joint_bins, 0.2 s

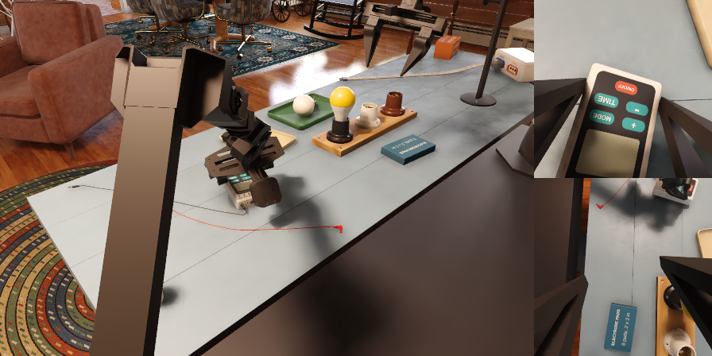R joints 30 -7 107 28 70 95, 327 -213 237, -4 49 -87, 96 26 10, 66. L joints 51 41 81 144 -32 64, 483 42 27, 55 -19 -81, -26 -97 5, 66. Camera -113 455 492, 65 -53 -55, -65 -76 -3

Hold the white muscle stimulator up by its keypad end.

128 128 128 128 128 128 255 130 133 125 121 122 131 255
